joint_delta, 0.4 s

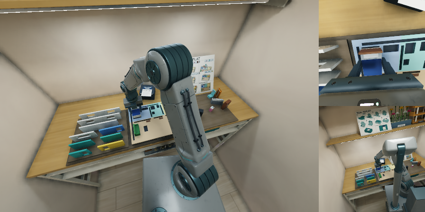R joints -26 28 9 107 -7 45 29, 467 267 61, 1 0 -100, 18 -98 1, 55. Torso joints 497. Base. Camera 1 144 645, 65 -6 -76, -9 -100 0

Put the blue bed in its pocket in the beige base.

R498510498503498488502491 B500500500
